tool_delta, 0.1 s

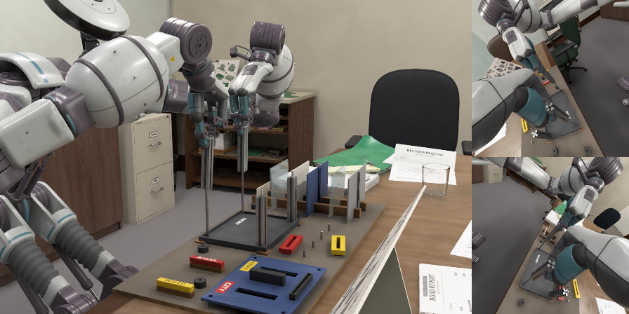R -64 218 1198, -1 100 1, 50 0 87, 5, tips 22 39 153, 24 74 155, 9 55 79. L 17 217 1358, -1 100 3, 40 -2 92, 5, tips 22 -40 153, 24 -75 155, 9 -56 78. Base. Camera 1223, 0 21 98, 100 1 0

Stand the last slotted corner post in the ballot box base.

R503499513499499500495t502512496i501489497m500500500 L502501513501499500495t502488497i502512496m500500500 B500500500
